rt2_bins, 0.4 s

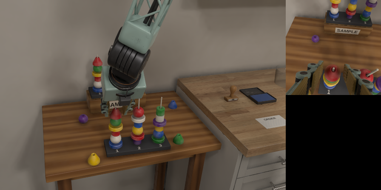R 659 520 183, 59 -4 -81, -7 -100 0, 53. Base. Camera -197 729 720, 83 -30 -47, -31 -95 5

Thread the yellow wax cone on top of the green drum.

0 93 137 113 133 156 114 173 128 128 128
